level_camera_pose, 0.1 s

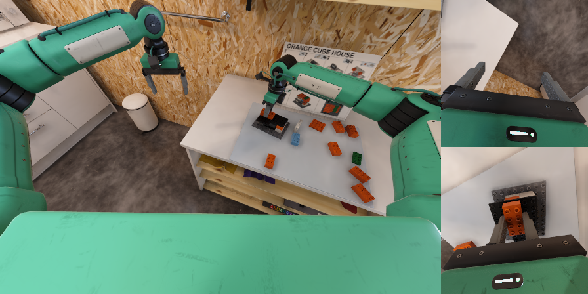R 226 484 535, 0 100 0, 57 0 82, 30. L -192 338 495, 0 100 0, -100 0 1, 110. Base. Camera 573, 0 82 57, 100 0 0
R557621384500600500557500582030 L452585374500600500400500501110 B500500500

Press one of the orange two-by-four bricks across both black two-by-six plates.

R557621384500600500557500582021
